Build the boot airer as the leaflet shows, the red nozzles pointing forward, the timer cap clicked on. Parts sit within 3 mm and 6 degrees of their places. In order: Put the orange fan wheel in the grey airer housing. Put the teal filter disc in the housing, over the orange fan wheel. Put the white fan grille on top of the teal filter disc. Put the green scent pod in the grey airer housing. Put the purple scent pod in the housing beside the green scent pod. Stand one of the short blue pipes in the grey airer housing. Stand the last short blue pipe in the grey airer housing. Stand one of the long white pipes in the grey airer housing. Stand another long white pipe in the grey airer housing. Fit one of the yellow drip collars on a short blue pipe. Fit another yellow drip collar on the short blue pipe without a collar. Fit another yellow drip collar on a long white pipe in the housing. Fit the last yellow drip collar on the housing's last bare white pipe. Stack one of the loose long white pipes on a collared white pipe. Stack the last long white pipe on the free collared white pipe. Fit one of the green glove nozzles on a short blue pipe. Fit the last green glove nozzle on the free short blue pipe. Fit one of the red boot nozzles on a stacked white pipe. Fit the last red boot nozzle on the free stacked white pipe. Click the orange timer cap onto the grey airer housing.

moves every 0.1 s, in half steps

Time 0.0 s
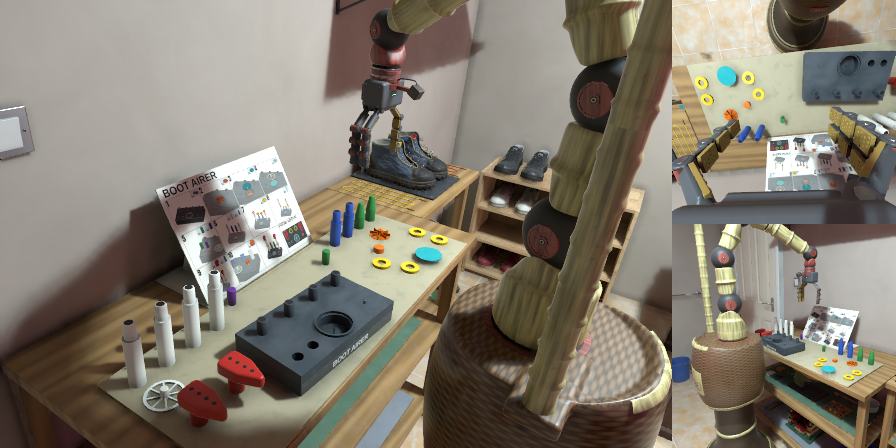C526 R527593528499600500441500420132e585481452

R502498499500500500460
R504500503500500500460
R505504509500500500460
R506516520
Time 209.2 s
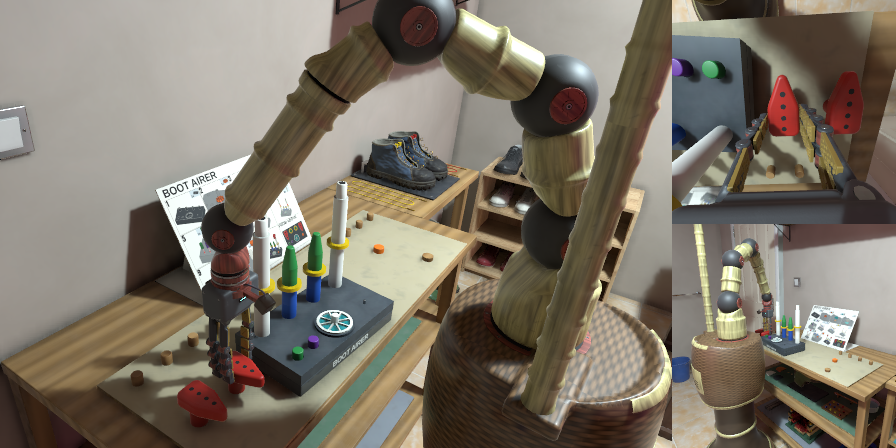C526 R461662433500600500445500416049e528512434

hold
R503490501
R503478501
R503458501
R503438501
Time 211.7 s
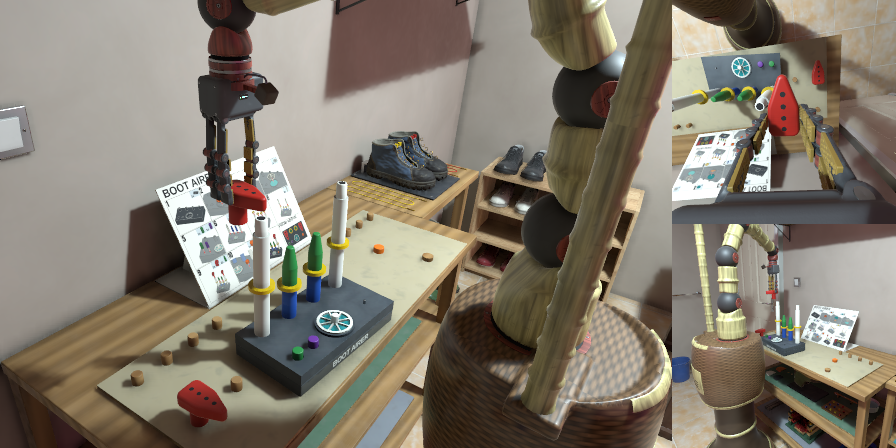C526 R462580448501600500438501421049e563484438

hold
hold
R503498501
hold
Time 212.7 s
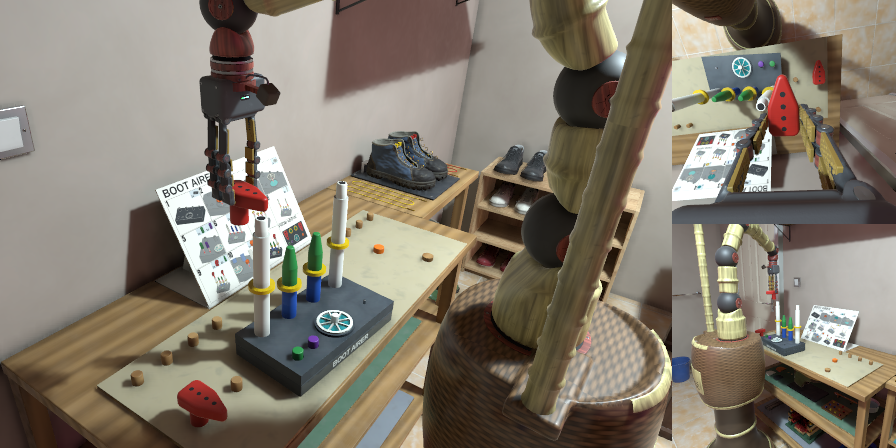C526 R463580449500600500438501421049e563484438

R528496533
R537496540
R535498541
R528502533
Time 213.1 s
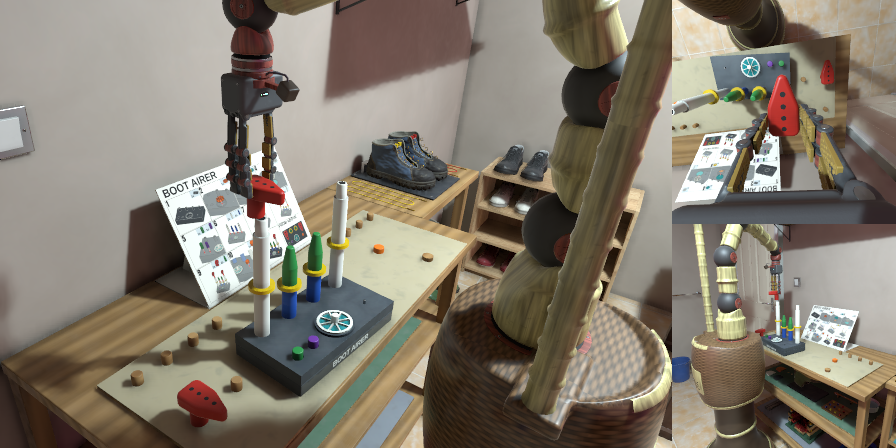C526 R469580457500600500438500421049e568482439

R517502520
R509504509
hold
R504498500
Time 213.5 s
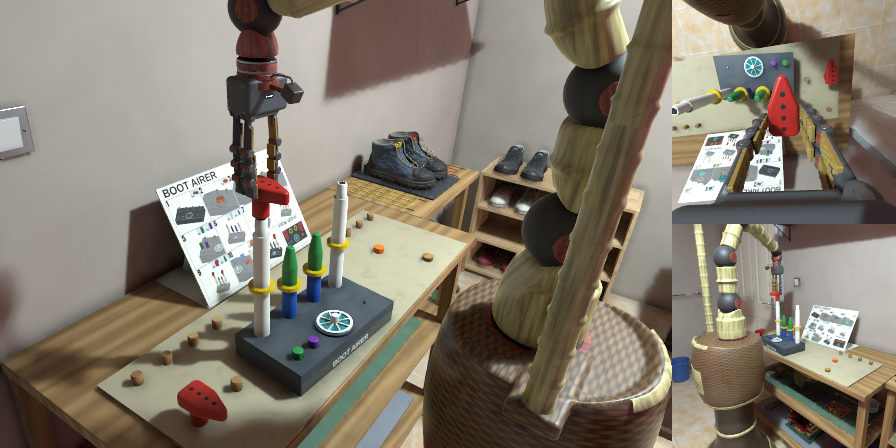C526 R470581458500600500438501421049e569482440

hold
hold
hold
hold
R503498501
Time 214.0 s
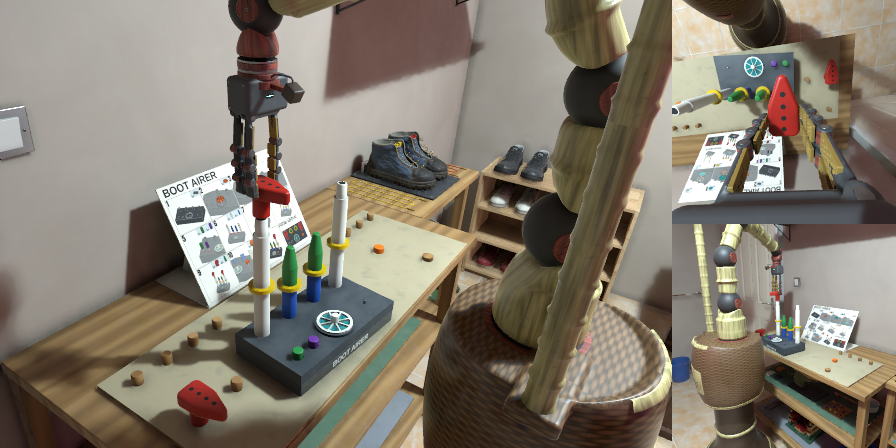C526 R471581458500600500438501421049e569482440

R503502501
R504504500
R504506500
R503508501
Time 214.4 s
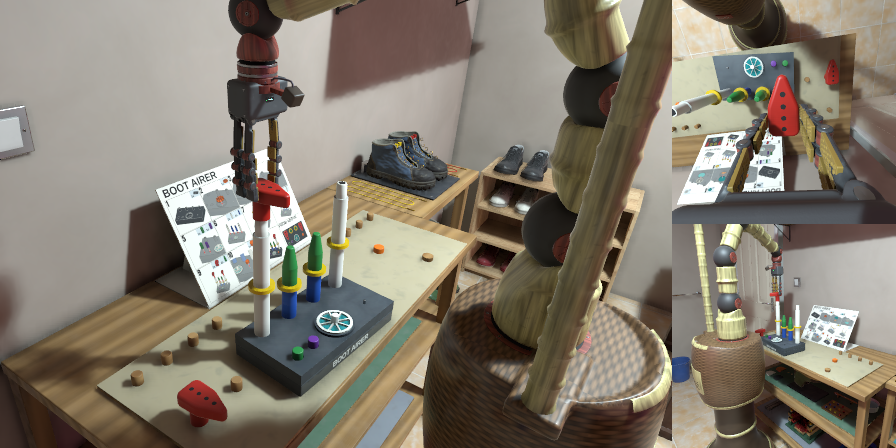C526 R471583458500600500438501421049e569482440

R503508501
R503508501
R504508500
R505508502
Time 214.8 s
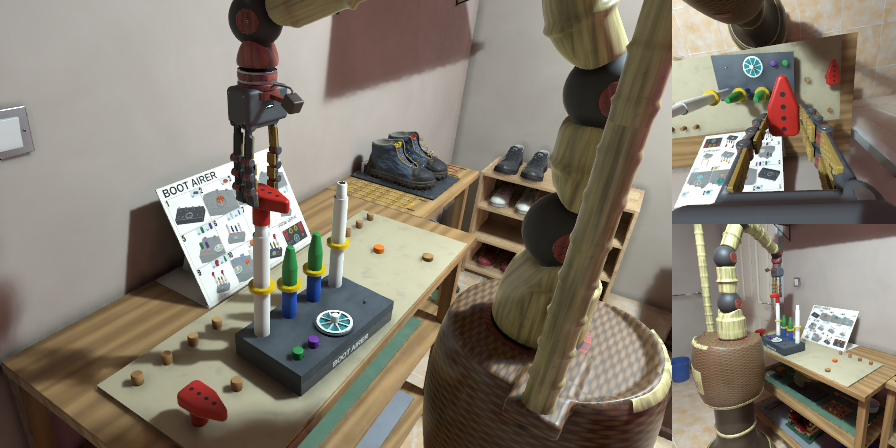C526 R471586458500600500438501421049e568483440

R504508500
R503508501
R503510501
R503508501
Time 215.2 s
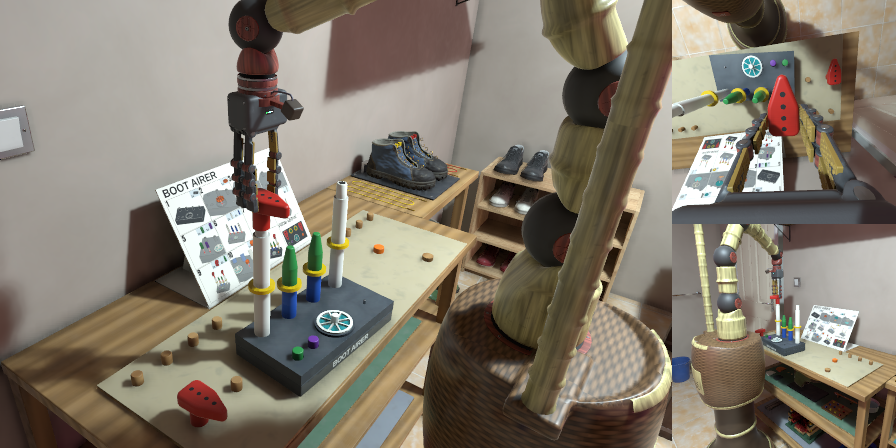C526 R470588458500600500438501421049e567483440

R504508500
R504508500
R504508500
R503506501
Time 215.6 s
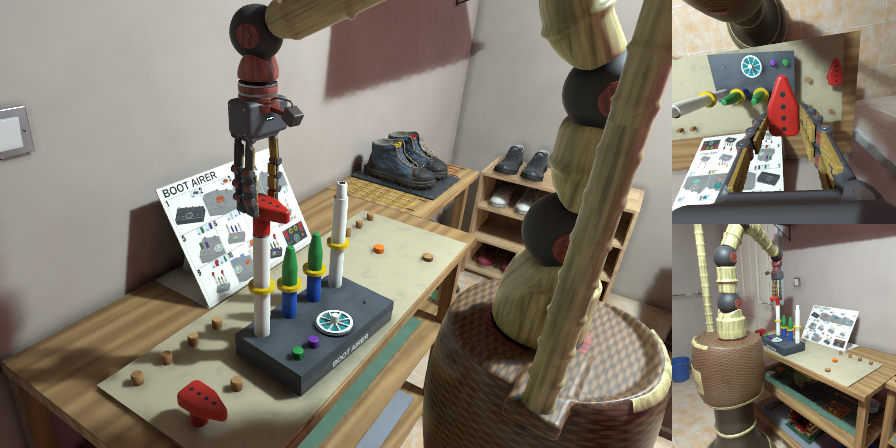C526 R471590458500600500438501421049e567484440

R503504501
hold
hold
R504496500498500501515
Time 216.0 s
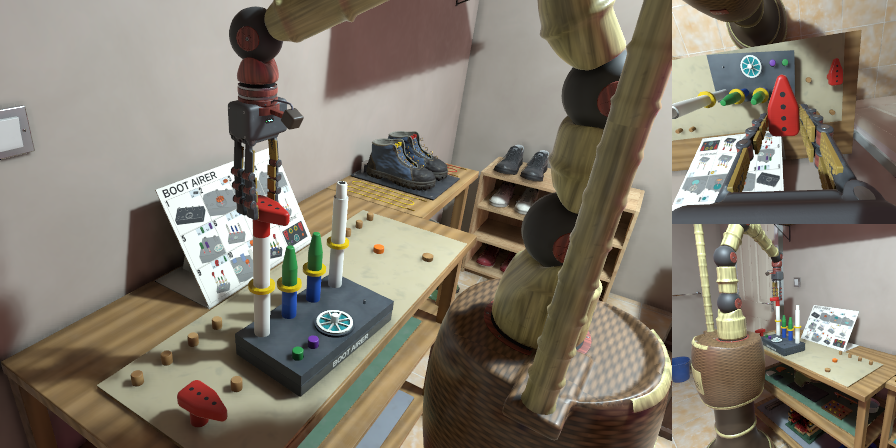C526 R471591458500600500438501421049e566484440

hold
hold
hold
hold
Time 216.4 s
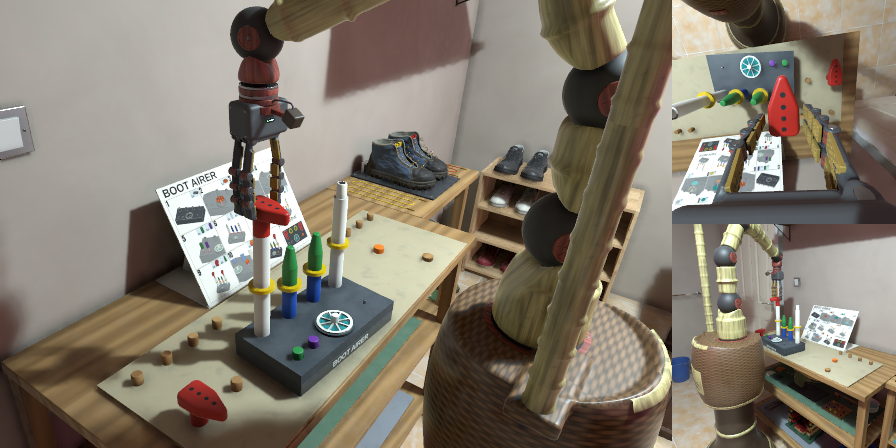C526 R471591458500600500438500421064e566484440

hold
hold
R503484501
R502470499
R500448487
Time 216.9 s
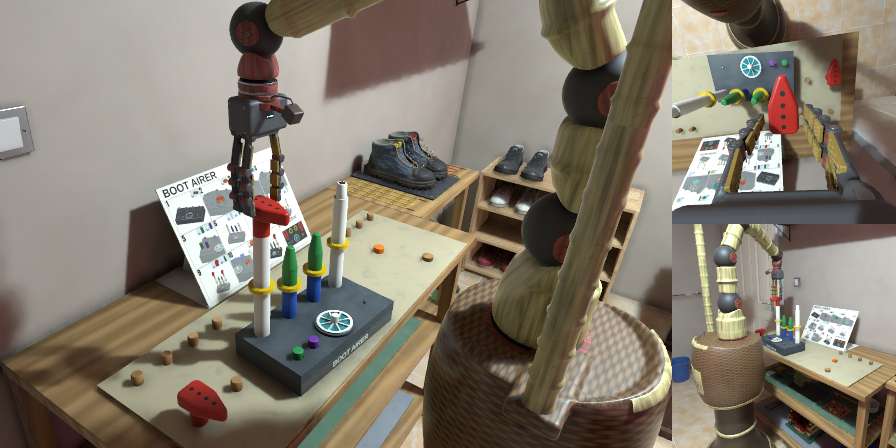C526 R470588458500600500438500421064e567483440

R498438470500498500500
R489444449
R481464433
R470498421500498500500
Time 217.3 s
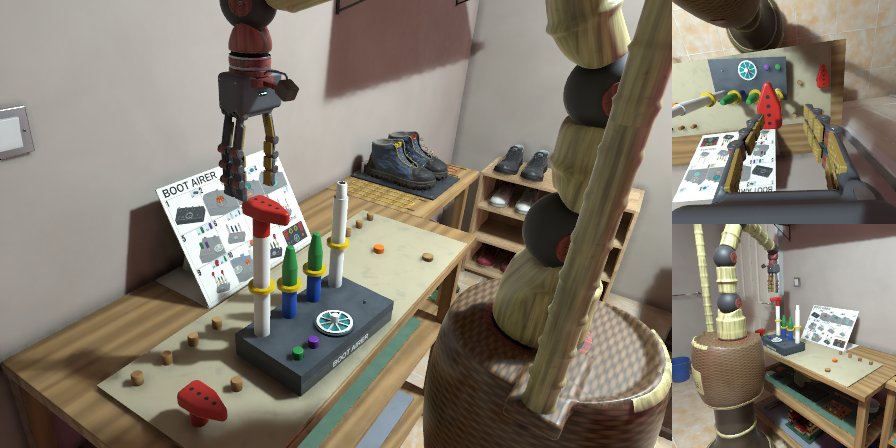C526 R469579450500600500439500421064e568482437

R462528414500498500500
R462558418500498500500
R465576428498496501500
R470588439498496501500
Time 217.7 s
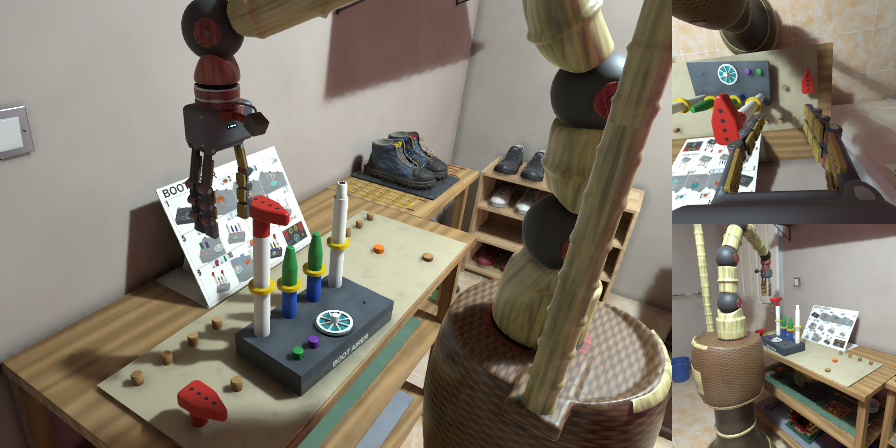C526 R460587433501600501440501420064e558486433

R474594446
R478600453499498503500
R480606458499496503500
R481608465
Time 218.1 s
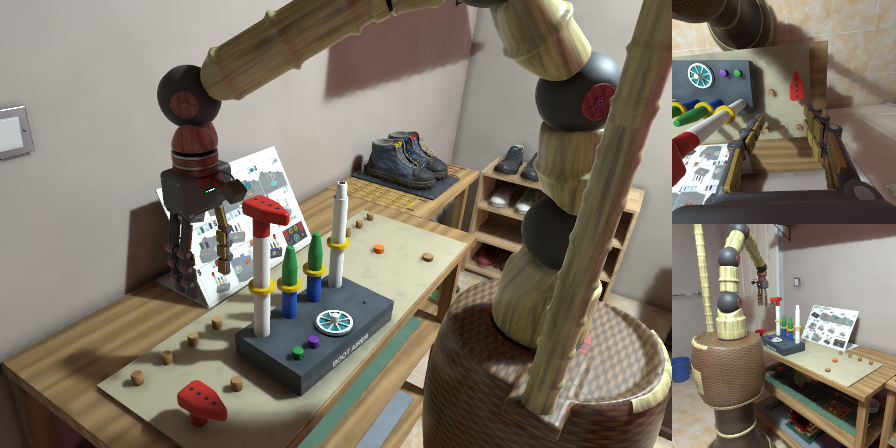C526 R453610421501600501442501418064e546493429

R484610470498498501500
R488610477498498501500
R493612481499496503500
R498606488
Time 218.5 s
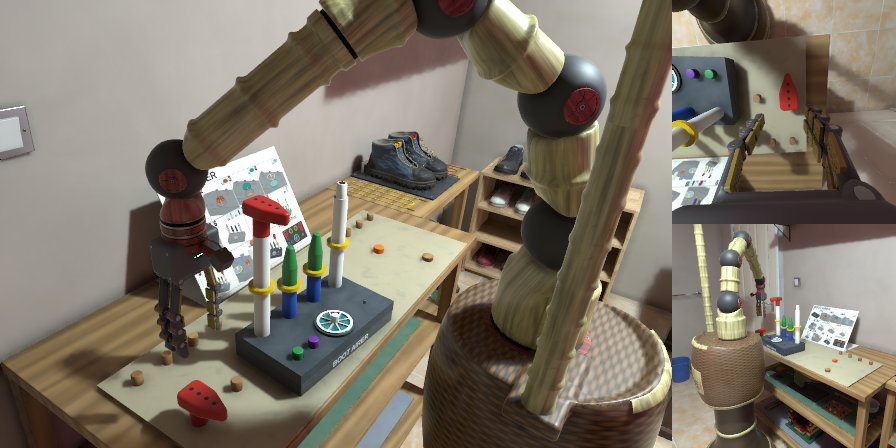C526 R450631415501600501443501418064e534503426

R501596493499498503500
R501576497
R502556499
R503532501
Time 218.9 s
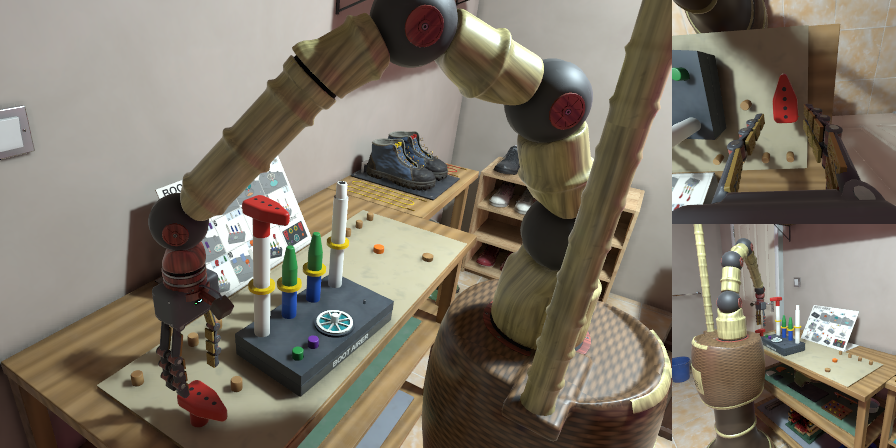C526 R449651413501600500444501417064e526511424

R503516501
R503504501
hold
hold
